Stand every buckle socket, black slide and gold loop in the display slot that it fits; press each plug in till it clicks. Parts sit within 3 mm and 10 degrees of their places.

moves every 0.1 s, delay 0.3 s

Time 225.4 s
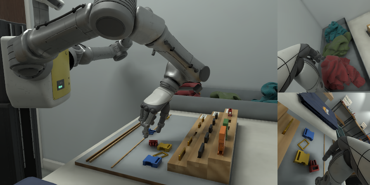C512 R513575430485598511430497428031t513517634i516581635m507547580r489544571e486485392 L536515577500600500400500502104t509510633i525388635m506387635r489387631e464513637

R502499502501456511500
R501500503499456510500e506491518
R500500504497456510500
R499500504495456510500
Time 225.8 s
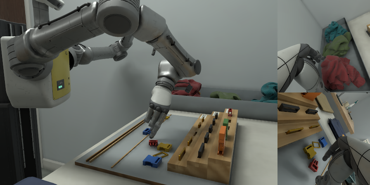C512 R513574431464593498496497400028t514520634i516581635m507547580r489544571e488483398 L536515578500600500400500502104t509510633i525388635m506387635r489387631e464513637

R499501504494457509500
R498502503493457508500
R497501503492456506500e500486515
R495501503490456505500
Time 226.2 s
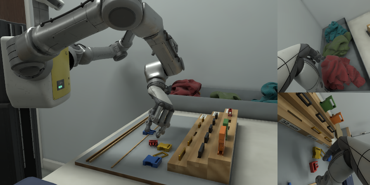C512 R514574431461586468558496419028t514520634i516581635m507547580r489544571e490479405 L536515578500600500400500502104t509510633i525388635m506387635r489387631e464513637

R495501502489457503500
R495502501491462502500
R496502501493470501500
R497501500496481500500
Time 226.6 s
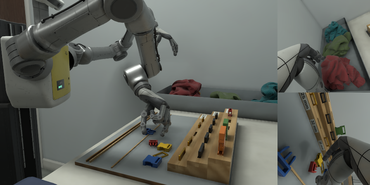C512 R514575431484577438595496471028t514520634i516581635m507547580r489544571e490473411 L535515578500600500400500502104t509510633i525388635m506387635r489387631e464513637

hold
R498500499500498500500
R499500499500500500500
hold
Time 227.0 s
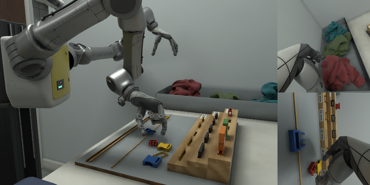C512 R513575432509571430600496509028t514520634i516581635m507547580r489544571e489470413 L536515578500600500400500502104t509510633i525388635m506387635r489387631e464513637

R500502498500506500500
R500505498500514499500
R501509499500516499500
R500511499
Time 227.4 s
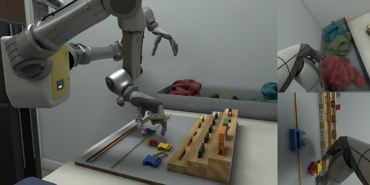C512 R513575431509571430600496509028t514520634i516581635m507547580r489544571e489470413 L536515578500600500400500502104t509510633i525388635m506387635r489387631e464513637

R499511499
R498510499
R499508499
R499504499
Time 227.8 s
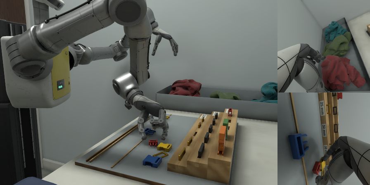C512 R514580431498570429600495492028t514520634i516581635m507547580r489544571e492475416 L536515578500600500400500502104t509510633i525388635m506387635r489387631e464513637

hold
hold
hold
hold
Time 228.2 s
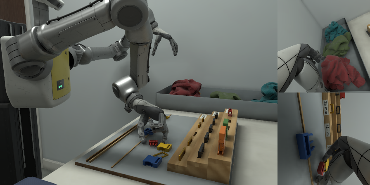C512 R513582431498570429600495493028t514520634i516581635m507547580r489544571e494478417 L536515578500600500400500502104t509510633i525388635m506387635r489387631e464513637

hold
R499500500
hold
Rt500501501
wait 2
Rt500502500i500499500
Rt501505499i500495500
Rt501506499
Ri500495500
Ri500495500
Rt501505500i500495500
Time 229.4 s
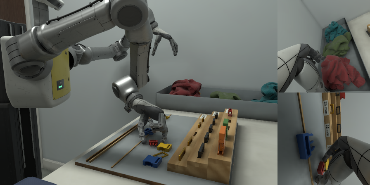C512 R513582431498570429600495493025t514522634i516578635m507547580r489544571e494478417 L535515578500600500400500502104t509510633i525388635m506387635r489387631e464513637

Ri500495500
Rt501506500i500495500
R500500499t501507500i500495500
Ri500495500
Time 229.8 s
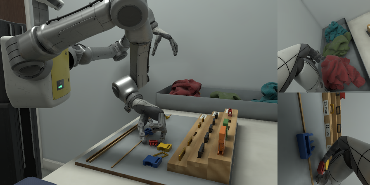C512 R513582431498570429600495493021t514523634i516573635m507547580r489544571e494478417 L535515578500600500400500502104t509510633i525388635m506387635r489387631e464513637

Rt501508499i500495500
Rt501505499i500499500
Rt502521495i502485495m500500498r500500499
Rt504535488i506471487m500500496r500500497
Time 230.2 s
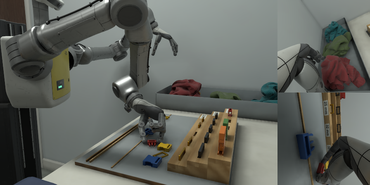C512 R513582431498570429600496493017t514524635i517568636m507547580r489544571e494478417 L535515578500600500400500502104t509510633i525388635m506387635r489387631e464513637

R500498499t506546481i508462479
R504485501501501499500t506544481m500500497r500500497
R509471503502503497500t505541483i508464481m500500497r500500497
R517463507506512487500t503533488i505471487m500500497r500500497
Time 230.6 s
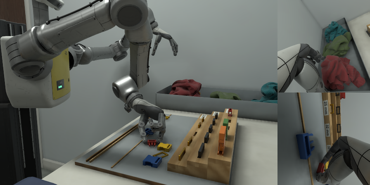C512 R513582431498570429600495493014t515527635i517566635m507547578r489544569e494478417 L535515578500600500400500502104t509510633i525388635m506387635r489387631e464513637

R524463510510521478500t502524493i504478492m500500497r500501497
R532466512513524474500t502524493i503479492m500500497r500501497
R537469514513523473500t503528491i503474489m500500497r500501497
R540472515512522474500t503532489i504470487m500500497r500501497
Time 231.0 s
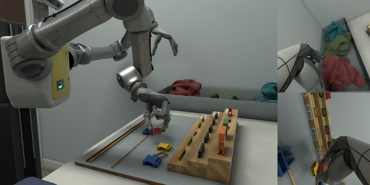C512 R519571434499575434597484480013t515528634i518566635m507547574r489544566e491471415 L535515578500600500400500502104t509510633i525388635m506387635r489387631e464513637

R541474517512521475500t504536486i507467484m500500497r500501497e506499522
R543477518513520475500t505540484i507464481m500501497r500501498e506497529
R545479519513520475500t505543482i506460478r500501499
R545482519513520476500t505543481i508461478
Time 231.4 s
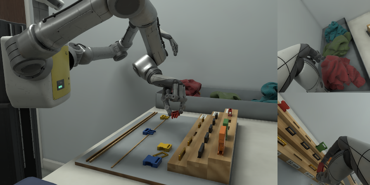C512 R535558441509585449573460445013t515528634i518567636m507548570r489545562e491470417 L536515578500600500400500502104t509510633i525388635m506387635r489387631e464513637

R545486518513520476500t505543481
R545490518514520476500t505543481
R544493518515520475500t505542482
R542497518515521474500t505542482
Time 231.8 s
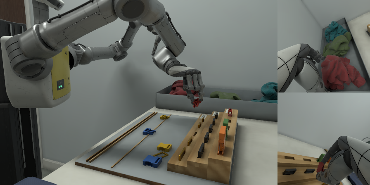C512 R555550451525589461536454419013t515528634i517566635m507549568r489546560e493471428 L536515578500600500400500502104t509510633i525388635m506387635r489387631e464513637

R539501518516523473500t505542481
R533508515517525472500t505542481
R527514512517525473500t505542481
R517519508513518479500t505542482
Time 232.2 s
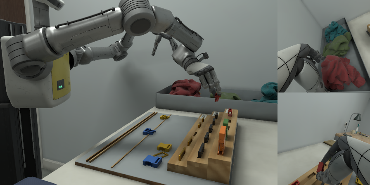C512 R575548459545584469493468405013t515528634i517566635m507549568r489546560e498481440 L536515578500600500400500502104t509510633i525388635m506387635r489387631e464513637

R509519504509511487500t505541482
R503512501504505493500t505541482
Rt505542482
Rt504539484i507463480
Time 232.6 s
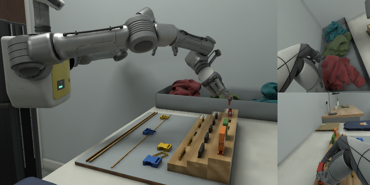C512 R586553464561573469457497410013t515529634i517567635m507549568r489546560e501495453 L536515578500600500400500502104t509510633i525388635m506387635r489387631e464513637

Rt503531489i505470486m500501499r500501499
Rt502523493i504477491m500501498r500501498
R499500498502500501500t501520494i503479492m500500499r500501499
R499501498503500501500t501520494
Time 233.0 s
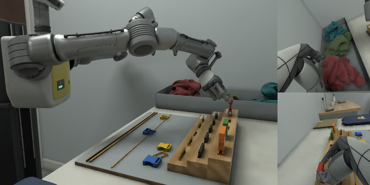C512 R587555465563571469455501411013t515529634i517567635m507549568r489546560e502498454 L535515578500600500400500502104t509510633i525388635m506387635r489387631e464513637

R499503498t502521494r500500501
R498505499501500500500t502521494m500500501
R498507499t502521494r500499501
R498507499t502522494
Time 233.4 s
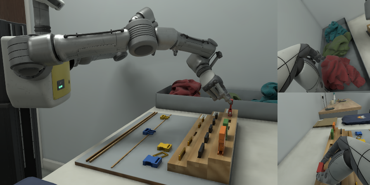C512 R587556465562573471455502411014t515528634i517567635m507549567r489547559e502498454 L536515578500600500400500502104t509510633i525388635m506387635r489387631e464513637

Rt502521495
Rt502523494i504478492
Rt503528491i505474489
Rt503532489i505471487
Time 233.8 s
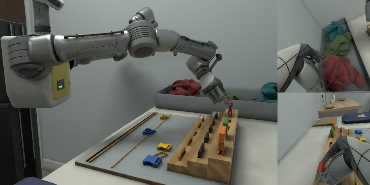C512 R587559465562573471455503411014t515528634i517567635m507549567r489547560e502500454 L535515578500600500400500502104t509510633i525388635m506387635r489387631e464513637

R499502499t504538486i506465483
R499504499t505541483i508462480
R500507499t505543481i508461478
R501511498t505543482
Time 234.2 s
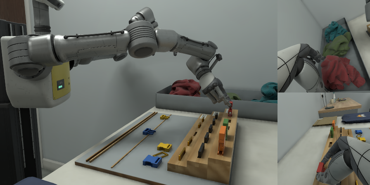C512 R587559464562573471455503411014t515528634i517566635m507549567r489547560e502500454 L535515578500600500400500502104t509510633i525388635m506387635r489387631e464513637

R501512497t505542482i508460478
R501512498t505542482
R501512498t505542482i507461479
R501509498t505543481
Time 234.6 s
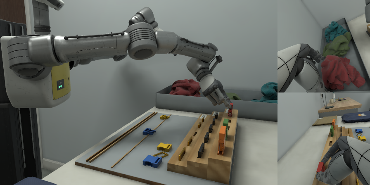C512 R587561464562572471455503411013t515529634i517566635m507549568r489547560e502501454 L535515578500600500400500502104t509510633i525388635m506387635r489387631e464513637

Rt505542481
Rt505542481
Rt505542482
Rt505541482
Rt505541482
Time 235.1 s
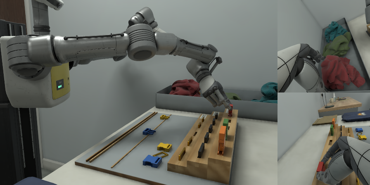C512 R587562465563572471455503411013t515530634i517568635m507549568r489547560e502503455 L535515578500600500400500502104t509510633i525388635m506387635r489387631e464513637

R500508498t504532488i505468486
R499503498t501512498i501489497
R498498499t500499500i500501500
R498497499
Ri500501500
R497497499t500500499
R496496500t500498500i500502500
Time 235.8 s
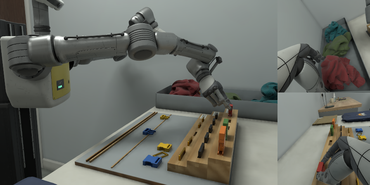C512 R587561465562573471455503411015t515528634i517568636m507549568r489547560e502502454 L536515578500600500400500502104t509510633i525388635m506387635r489387631e464513637

R492492501t499495500i500506500m500499504r500499503
R489487503t499492500i500511499m500498507r500499506
R492479502t499495500i499508500m500498508r500499506
R496475500t500498500m499499508r500499506
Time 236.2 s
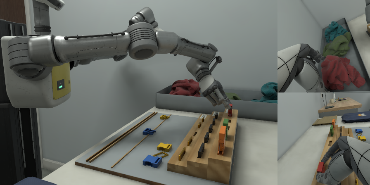C512 R587561465562573471455503411017t515527634i517571636m507549568r489547560e502501454 L536515578500600500400500502104t509510633i525388635m506387635r489387631e464513637

R498482499t500501500r500499505
R498493499r500498504
R499499499m500501502
hold
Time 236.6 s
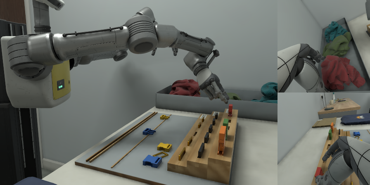C512 R584553466562573471455503411027t514520634i516580636m507547576r489545567e502495452 L535515578500600500400500502104t509510633i525388635m506387635r489387631e464513637

hold
hold
Rt500497501i500504501
Rt498487502i500515501
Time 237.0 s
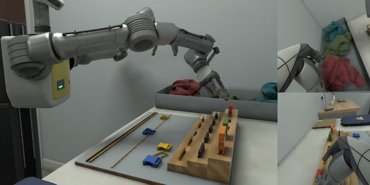C512 R584552466562573471455503411027t514521634i516581636m506547579r489543571e501494452 L536515578500600500400500502104t509510633i525388635m506387635r489387631e464513637

Rt496477501i500525500
Rt496474499i500526498
Rt497481497
hold
hold
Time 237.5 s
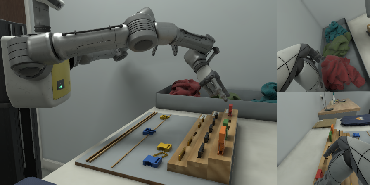C512 R584552466562573471455503411055t511504636i516601637m507548580r489543571e501494452 L536515578500600500400500502104t509510633i525388635m506387635r489387631e464513637

hold
R493499493499492506500t501504501i500499500
R486500486498485511500t501508501i500496501
R474501475498481514500t502511501i500493500
